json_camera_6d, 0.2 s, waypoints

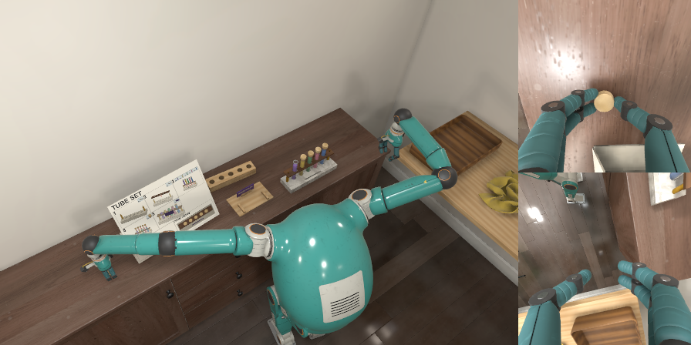R 591 -84 1817, -2 63 78, -37 -73 58, 38, tips 0 -28 145, 12 27 146, -12 27 147. L -627 417 1653, -2 63 78, -55 -65 51, 22, tips 0 21 146, 12 -17 147, -12 -19 146. Base. Camera 2382, 2 -63 -77
{"right": {"position": [0.591, -0.084, 1.817], "rotation": [-0.931, 0.272, -0.245, -0.366, -0.729, 0.579], "gripper": 0.038, "thumb": [0.000, -0.028, 0.145], "index": [0.012, 0.027, 0.146], "middle": [-0.012, 0.027, 0.147]}, "left": {"position": [-0.627, 0.417, 1.653], "rotation": [-0.832, 0.421, -0.361, -0.554, -0.655, 0.515], "gripper": 0.022, "thumb": [0.000, 0.021, 0.146], "index": [0.012, -0.017, 0.147], "middle": [-0.012, -0.019, 0.146]}, "base": [0.000, 0.000, 0.000]}

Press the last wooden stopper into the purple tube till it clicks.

{"right": {"position": [0.591, -0.085, 1.818], "rotation": [-0.931, 0.272, -0.245, -0.366, -0.729, 0.579], "gripper": 0.038, "thumb": [0.000, -0.028, 0.145], "index": [0.012, 0.027, 0.146], "middle": [-0.012, 0.028, 0.147]}, "left": {"position": [-0.626, 0.407, 1.641], "rotation": [-0.833, 0.421, -0.361, -0.554, -0.655, 0.515], "gripper": 0.003, "thumb": [0.000, -0.002, 0.136], "index": [0.012, -0.002, 0.140], "middle": [-0.012, -0.002, 0.141]}, "base": [0.001, 0.000, 0.000]}
